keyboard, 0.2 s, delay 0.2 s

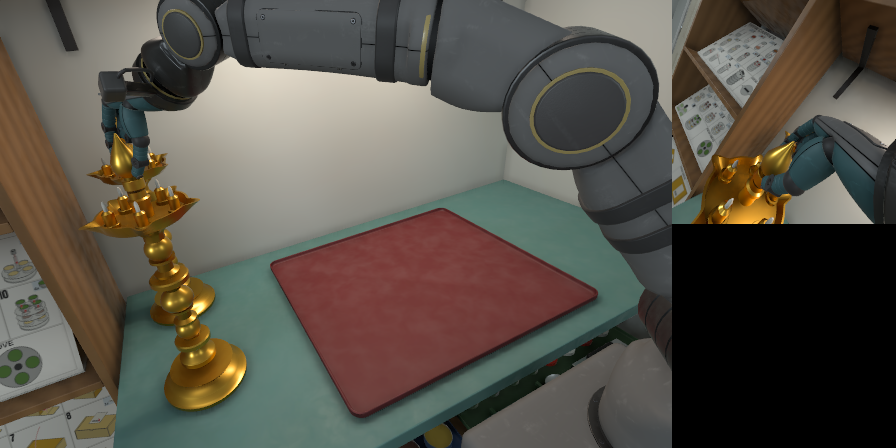R -279 118 446, -40 91 5, -72 -35 60, 26, tips 12 12 105, 13 62 105, 6 37 59. Base. Camera 1378, -5 47 88, 100 10 0

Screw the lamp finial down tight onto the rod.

> x13 thumb -1 6 0 index 2 -5 0
